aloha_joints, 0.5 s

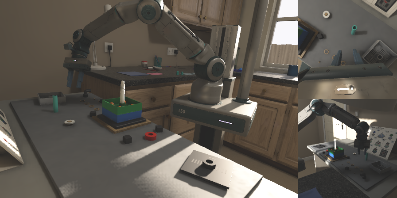R joints 35 50 -40 79 58 71 66, 459 -476 115, 36 17 -92, 42 -91 0, 36. Torso joints 475. Camera 965 258 295, -81 -53 -26, -56 83 7
[0.605, 0.869, -0.701, 1.380, 1.005, 1.243, 1.152, 0.32, 0.475]

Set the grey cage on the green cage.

[0.801, 1.095, -0.682, 0.999, 1.187, 1.162, 1.586, 0.32, 0.475]
